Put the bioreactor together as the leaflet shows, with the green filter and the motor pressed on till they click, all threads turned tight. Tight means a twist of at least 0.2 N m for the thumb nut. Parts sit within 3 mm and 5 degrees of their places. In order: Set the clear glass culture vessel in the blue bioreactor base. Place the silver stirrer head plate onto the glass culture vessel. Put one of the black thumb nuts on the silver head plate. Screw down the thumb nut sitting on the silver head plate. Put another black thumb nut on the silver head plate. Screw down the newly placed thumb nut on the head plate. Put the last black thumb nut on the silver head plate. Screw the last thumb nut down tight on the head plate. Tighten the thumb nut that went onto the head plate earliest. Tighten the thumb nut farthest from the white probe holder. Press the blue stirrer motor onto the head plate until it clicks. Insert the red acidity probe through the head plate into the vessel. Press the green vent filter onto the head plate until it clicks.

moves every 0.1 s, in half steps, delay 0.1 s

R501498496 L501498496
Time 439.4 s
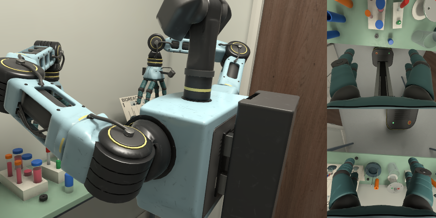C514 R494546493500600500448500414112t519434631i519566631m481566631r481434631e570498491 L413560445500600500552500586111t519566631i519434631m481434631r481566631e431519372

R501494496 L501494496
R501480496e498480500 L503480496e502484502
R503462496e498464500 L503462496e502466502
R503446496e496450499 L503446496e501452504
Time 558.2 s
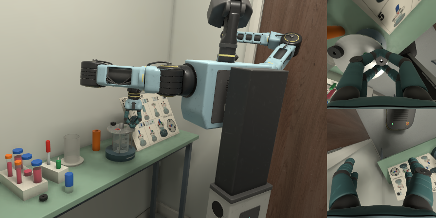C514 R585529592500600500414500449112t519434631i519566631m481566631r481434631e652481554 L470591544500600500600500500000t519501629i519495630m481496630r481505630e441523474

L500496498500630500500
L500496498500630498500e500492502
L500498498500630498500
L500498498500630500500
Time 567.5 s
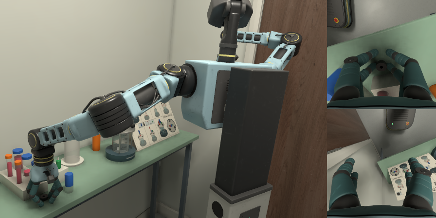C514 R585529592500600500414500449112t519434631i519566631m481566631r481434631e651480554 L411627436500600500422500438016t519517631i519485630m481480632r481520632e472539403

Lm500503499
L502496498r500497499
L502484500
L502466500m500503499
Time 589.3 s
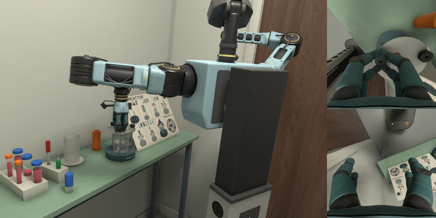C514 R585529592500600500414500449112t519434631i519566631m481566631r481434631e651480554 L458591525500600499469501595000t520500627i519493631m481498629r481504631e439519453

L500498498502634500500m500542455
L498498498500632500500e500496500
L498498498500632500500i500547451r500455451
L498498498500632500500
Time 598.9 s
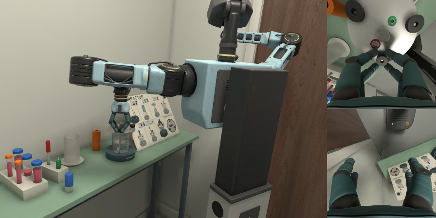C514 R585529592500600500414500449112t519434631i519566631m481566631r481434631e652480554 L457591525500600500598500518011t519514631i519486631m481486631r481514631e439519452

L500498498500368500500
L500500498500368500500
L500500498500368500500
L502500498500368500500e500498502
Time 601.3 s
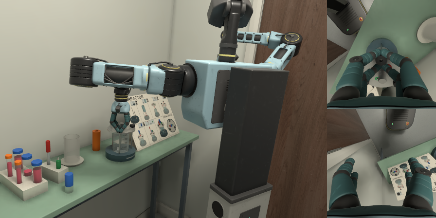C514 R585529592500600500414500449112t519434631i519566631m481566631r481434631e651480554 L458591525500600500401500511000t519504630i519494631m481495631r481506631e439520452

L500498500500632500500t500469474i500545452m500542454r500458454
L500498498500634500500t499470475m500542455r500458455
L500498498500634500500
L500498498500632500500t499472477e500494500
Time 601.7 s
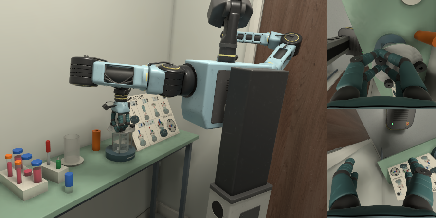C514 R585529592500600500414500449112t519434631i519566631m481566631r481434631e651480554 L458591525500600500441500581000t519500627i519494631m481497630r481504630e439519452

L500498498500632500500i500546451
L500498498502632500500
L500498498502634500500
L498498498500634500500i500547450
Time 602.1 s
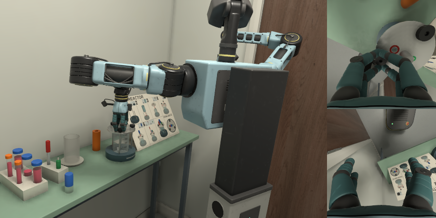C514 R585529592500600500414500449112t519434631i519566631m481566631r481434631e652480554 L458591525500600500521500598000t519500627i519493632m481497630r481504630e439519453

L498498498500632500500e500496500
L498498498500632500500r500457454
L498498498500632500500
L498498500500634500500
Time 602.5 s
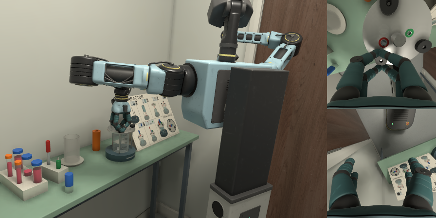C514 R585529592500600500414500449112t519434631i519566631m481566631r481434631e651480554 L458591525500600500586500550000t519500627i519493632m481498629r481504630e439519452

L498498500500634500500e500496500
L498498500500632500500
L498498500500632500500
L498498500500632500500
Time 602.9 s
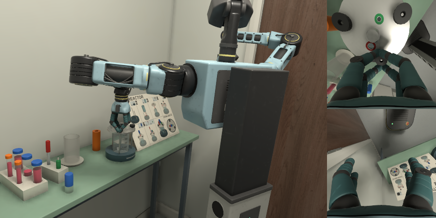C514 R585529592500600500414500449112t519434631i519566631m481566631r481434631e651480554 L458591525500600500595500470000t519500627i519493632m481498629r481505630e439519452

L498498500500632500500e500498500
L498498500500634500500
L500498500500634500500t499475480i500545455m500539461r500458459
L500498500500632500500t499488492i500530478m500524482r500473480
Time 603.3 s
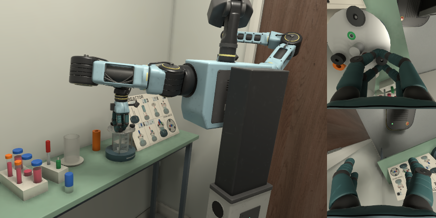C514 R585529592500600500414500449112t519434631i519566631m481566631r481434631e651480554 L458591525500600500541500409000t519500627i519493632m481497629r481506631e439519452

L500498500500608500500t500506502i500505496m500499499r500497497e500492500
L500498500500564500500t500513504i500494499m500489502r500507500
hold
Lt499511503i500491501
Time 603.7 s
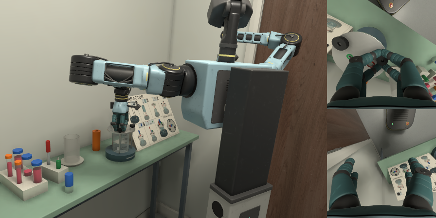C514 R585529592500600500414500449112t519434631i519566631m481566631r481434631e651480554 L458591525500600500484500401000t519508630i519492630m481492630r481510630e439518453

Lt499506502i500496501
Lt500501500
hold
L500498498500492500500
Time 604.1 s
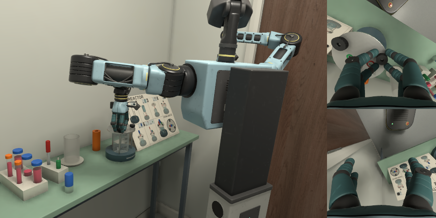C514 R585529592500600500414500449112t519434631i519566631m481566631r481434631e651481554 L457591525500600500483500401012t519515632i519486631m481487631r481513631e439518453

L500498498500456500500
L500498498500414500500t500499500
L502500498500386500500
L502500498500376500500
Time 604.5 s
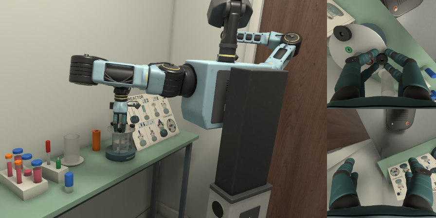C514 R585529592500600500414500449112t519434631i519566631m481566631r481434631e651481554 L457590525500600500517500401011t519514631i519486631m481487631r481513631e439518453

L502500498500374500500
L500498498502374500500e500498498
L500498498502374500500
L500498498500374500500
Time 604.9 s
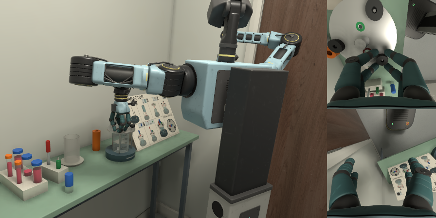C514 R585529592500600500414500449112t519434631i519566631m481566631r481434631e651480554 L457591525500600500582500443011t519513631i519486631m481487631r481513631e439519453

L502500498500374500500
L502500498500374500500e500496500
L502500498500374500500
L500498498500388500500t500495500i500506500m500505500r500496501
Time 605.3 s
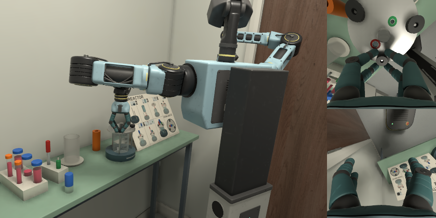C514 R585529592500600500414500449112t519434631i519566631m481566631r481434631e652480554 L457591525500600500598500518011t519513631i519486631m481487631r481513631e439519452

L500498498500462500500
L500498498500546500500t500494500i500506500m500506500r500495500
L500500498500602500500t500494500i500506500m500506500r500499500
L500500498500622500500t500492496i500514493m500514493r500485493e500496502
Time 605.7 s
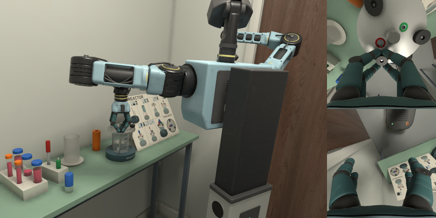C514 R585529592500600500414500449112t519434631i519566631m481566631r481434631e651481554 L457590525500600500595500531000t519507631i519492632m481492631r481510632e439519452

L500500498502626500500t500481487i500531478m500530479r500468478
L502498500502626500500t500468475i500545457m500542459r500454458
L502498498500626500500t500468474i500544454m500543455r500453453
L502496498500626500500
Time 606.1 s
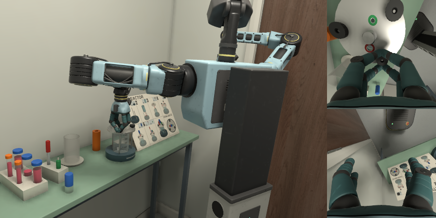C514 R585529592500600500414500449112t519434631i519566631m481566631r481434631e651480554 L457591525500600500589500454000t519503629i519497630m481498629r481505630e439519452

L502498498500628500500t499469475i500544453e501494506
L502498498500628500500t499470476i500544454m500540457r500455454
L500498498500626500500t499477485i500536469m500533472r500462469
L500498498500618500500t499495497i500514491m500510493r500485491
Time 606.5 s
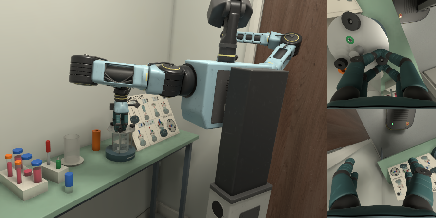C514 R585529592500600500414500449112t519434631i519566631m481566631r481434631e652480554 L458591525500600500529500404000t519503628i519495631m481499629r481506630e439518452

L500498498500582500500t499509502i500494500m500491502r500504500
Lt499510502i500492500m500489502r500506500
L500498498500512500500
L500500498t500505501
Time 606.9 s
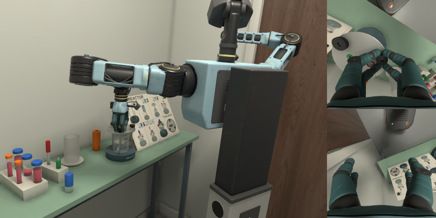C514 R585529592500600500414500449112t519434631i519566631m481566631r481434631e652480554 L458591525500600500484500401005t519511630i519489631m481490630r481511631e439519452

Lt500502501
L500500498500492500500t500507500i500494500m500493500r500507500
L500498498500454500500t500511500i500489500m500488500r500512500
L500498498500410500500
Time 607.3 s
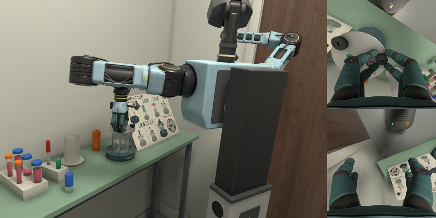C514 R585529592500600500414500449112t519434631i519566631m481566631r481434631e651480554 L457591525500600500487500401017t519517631i519484631m481484631r481516631e439519452

L502498498500380500500e500494500
L502500498500370500500
L502500498500368502500m500499500
L500500498500368502500
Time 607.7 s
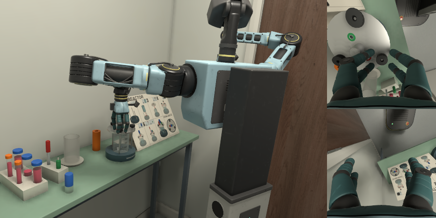C514 R585529592500600500414500449112t519434631i519566631m481566631r481434631e651481554 L458590525500600500556500417030t519525631i519478630m481475631r481525631e439518452

L500500498500368500500
L500498498502368500500
L500498498502368500500e500496498
L503498496500374500500
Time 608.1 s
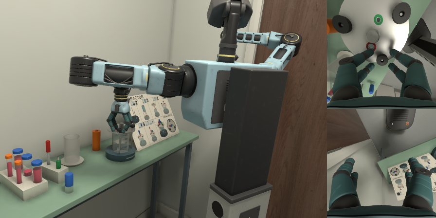C514 R585529592500600500414500449112t519434631i519566631m481566631r481434631e651481554 L457591525500600500599500486032t519525631i519476631m481475631r481525631e439519452

L505500491500414500500
L509500481500458500500
L507500479
L507500479
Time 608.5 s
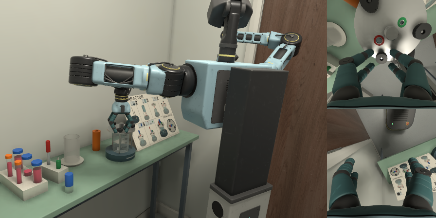C514 R585529592500600500414500449112t519434631i519566631m481566631r481434631e651480554 L458591523500600500594500534032t519525631i519476631m481475631r481525631e439519451

L504500484500500500500
L504500488
L503500494
hold
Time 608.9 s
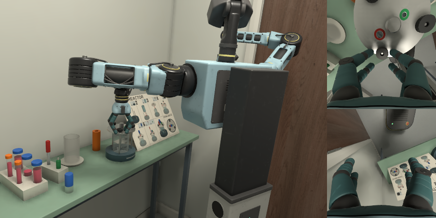C514 R585529592500600500414500449112t519434631i519566631m481566631r481434631e651480554 L459591521500600500594500534032t519525631i519476631m481475631r481525631e440520448

hold
L503500496
Lt500495500i500504500m500505500r500495500
hold
Lt500495500i500504500m500505500
L502498498t500495500i500504500m500505500r500495500
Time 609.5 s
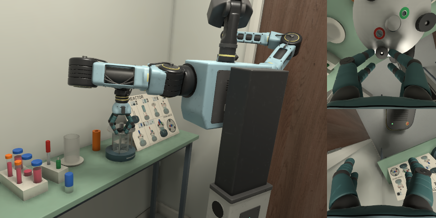C514 R585529592500600500414500449112t519434631i519566631m481566631r481434631e651480554 L459591520500600500594500534026t519521631i519478631m481479631r481522631e440520448

Lt500501500i500504500m500505500
Lt500501500i500499500m500505500r500496500
Lm500505500r500496500
Lm500505500r500496500
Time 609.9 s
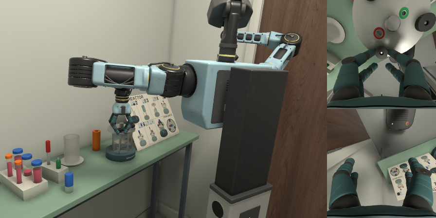C514 R585529592500600500414500449112t519434631i519566631m481566631r481434631e651480554 L459591520500600500594500534024t519521631i519480631m481484631r481517631e440520448

Lm500505500r500496500
Lm500505500r500496500
Lm500505500r500496500
Lm500505500r500496500
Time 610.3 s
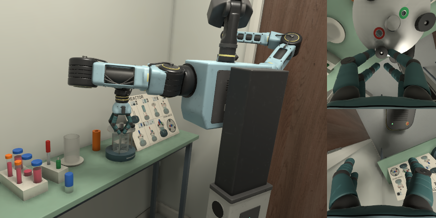C514 R585529592500600500414500449112t519434631i519566631m481566631r481434631e651480554 L459591520500600500594500534025t519521631i519479631m481490631r481512631e440520448

Lm500505500r500496500
Lr500496500
Lr500495500
Lt500493498i500510497m500510495r500490496
Lt500477490i500532484m500531479r500470480
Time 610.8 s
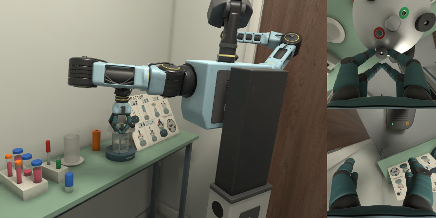C514 R585529592500600500414500449112t519434631i519566631m481566631r481434631e651480554 L459591520500600500594500534025t519520631i519479631m481494632r481508632e440520448

Lt500497499i500503499m500506497r500494497
Lt500484493i500524489m500525484r500474484
Lt500471484i500542472m500540464r500459465
L500498498500502500500t500465477i500548460m500545451r500454452
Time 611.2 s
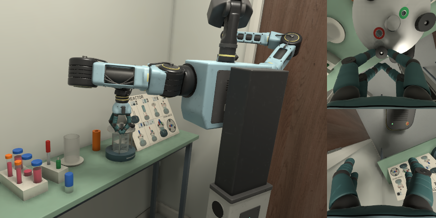C514 R585529592500600500414500449112t519434631i519566631m481566631r481434631e651480554 L459591520500600500594500534019t519518630i519482630m481496631r481506631e440520448

L498498498500512500500
L496498497500522500500t500466478
L496498497500530500500t500467479
L494498497500532500500
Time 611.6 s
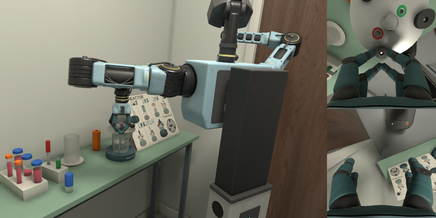C514 R585529592500600500414500449112t519434631i519566631m481566631r481434631e651480554 L459591520500600500597500526017t519517629i519483630m481496630r481505630e440520448

L494498497502534500500
L494498497502532500500
L496498497500522500500
hold
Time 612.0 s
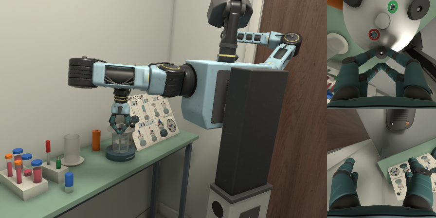C514 R585529592500600500414500449112t519434631i519566631m481566631r481434631e651480554 L458591520500600500600500506017t519517629i519483630m481496630r481505630e440520447

hold
hold
L498498498502510500500
L496498497502520500500
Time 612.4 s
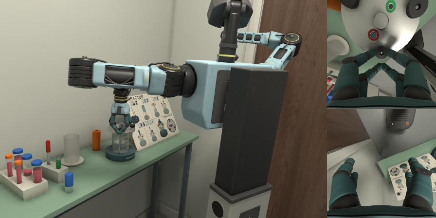C514 R585529592500600500414500449112t519434631i519566631m481566631r481434631e651480554 L458591520500600499600500503017t519517629i519483630m481496630r481505630e440520448

L496498499500526500500
L496498499500526498500
L496498499500528498500
L496498499500528500500
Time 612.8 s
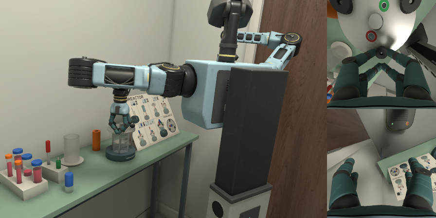C514 R585529592500600500414500449112t519434631i519566631m481566631r481434631e651480554 L457591520500600500599500488017t519517629i519483630m481496630r481505630e440520447

L496498499500528500500
L496498499500528500500
L496498499500528500500
L496498499502528500500
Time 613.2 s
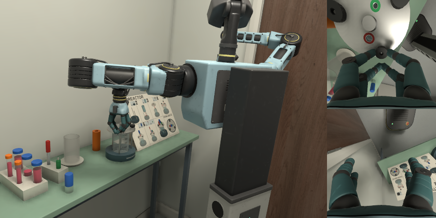C514 R585529592500600500414500449112t519434631i519566631m481566631r481434631e651480554 L456591520500600500596500470017t519517629i519483630m481496630r481505630e440520447

L496498499502528500500e502494502
L496498499500528500500
L496498501500528500500
L496498501500528500500
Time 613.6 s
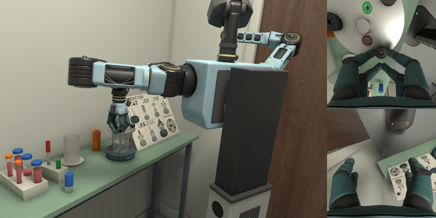C514 R585529592500600500414500449112t519434631i519566631m481566631r481434631e651480554 L456591520500600500589500454017t519517629i519483630m481496630r481505630e440520447

L498498502500528500500
L498498502500528500500
L498498502500528498500t499467480i501548459
L498498502500528498500
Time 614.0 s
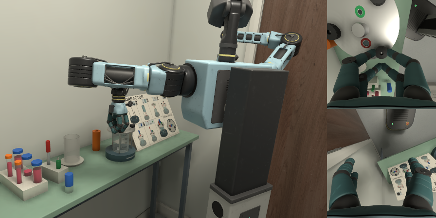C514 R585529592500600500414500449112t519434631i519566631m481566631r481434631e651480554 L455591521499600500580500440018t519517629i519483630m481496630r481505630e440519448

L498498502500528500500
L498498502500528500500
L498498502500528500500
L498498502500526500500
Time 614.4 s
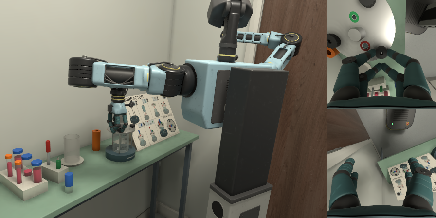C514 R585529592500600500414500449112t519434631i519566631m481566631r481434631e651480554 L454591521500600500568500427018t519517629i519483630m481496630r481505630e440520448

L498498502500522500500
L500498500500516500500
L500498500500512500500
L500500498500500500500
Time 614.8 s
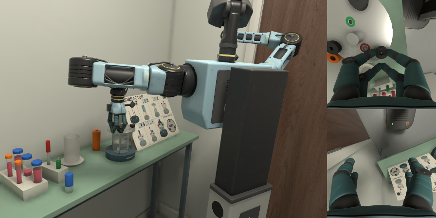C514 R585529592500600500414500449112t519434631i519566631m481566631r481434631e652480554 L454591522500600500559500419018t519517629i519483630m481496630r481505630e440520448

hold
hold
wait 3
L500498500500504500500
L500498500500510500500
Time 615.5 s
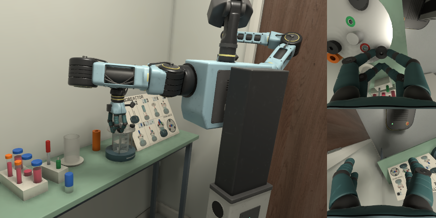C514 R585529592500600500414500449112t519434631i519566631m481566631r481434631e651480554 L454591522500600500560500420017t519517629i519483630m481496630r481505630e440520448

L500498500500516500500
L500500500500518500500
L500500500500518500500i501548458
L500498500500518500500
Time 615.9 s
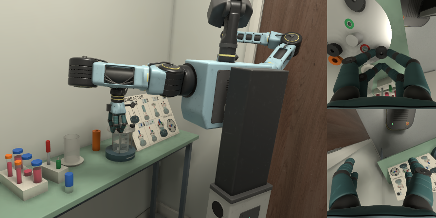C514 R585529592500600500414500449112t519434631i519566631m481566631r481434631e651480554 L454591522500600500554500416018t519517629i519483630m481496630r481505630e440520449

L500498502500518500500
L500498502500518500500
L500498500500516500500
L500500500500512500500
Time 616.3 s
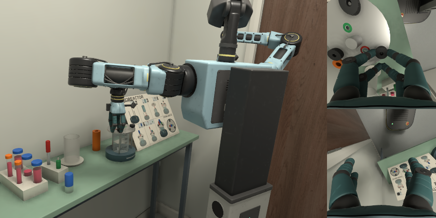C514 R585529592500600500414500449112t519434631i519566631m481566631r481434631e652480554 L454591523499600500545500410018t519517629i519483630m481496630r481505630e440520449

L500500500500508500500
L500498500500506500500
L500498500500508500500
hold
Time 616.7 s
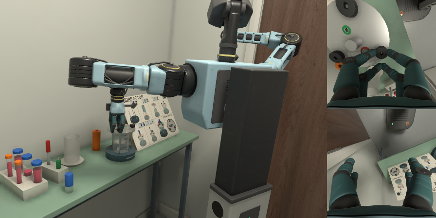C514 R585529592500600500414500449112t519434631i519566631m481566631r481434631e651480554 L453591523499600500540500408018t519517629i519483630m481496630r481505630e440520449

L500500500500508500500
hold
L500498500500508500500i501548458
L500498500500508500500i501548458
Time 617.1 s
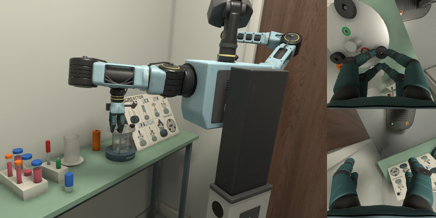C514 R585529592500600500414500449112t519434631i519566631m481566631r481434631e651480554 L453591523499600500536500407018t519517629i519483630m481496630r481505630e440520449

L500498500500508500500i501548458
L500498500500506500500i501548458
L500500500500506500500t499467481i501548458
L500500500500508500500i501548458
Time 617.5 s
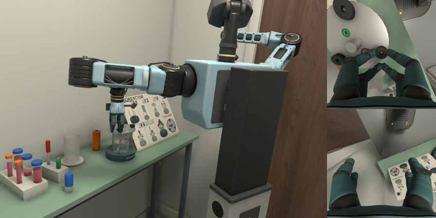C514 R585529592500600500414500449112t519434631i519566631m481566631r481434631e651480554 L453591523499600500533500406018t519517629i519483630m481496630r481505630e440520449

L500498500500508500500i501548458
L500498500500508500500i501548458
L500500500500508500500i501548458
Li501547458
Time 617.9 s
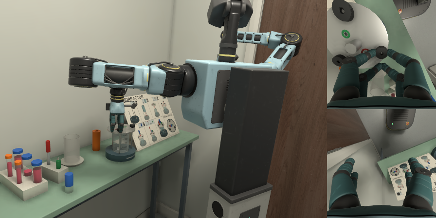C514 R585529592500600500414500449112t519434631i519566631m481566631r481434631e651480554 L453591523499600500530500405018t519517630i519483630m481496630r481505630e440520450

L500498500500506500500i501547458
L500498500500508500500i501547458
L500498500500508500500i502547458
L500500500500508500500i502547458
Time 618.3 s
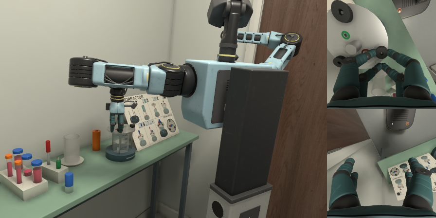C514 R585529592500600500414500449112t519434631i519566631m481566631r481434631e651480554 L453591523499600500527500404018t519517630i519483630m481496630r481505630e440520450

L500500498500508500500i502547458
L500498498500508500500i502547458
L500498500500510500500i502547458
L500500498500498500500i502547458
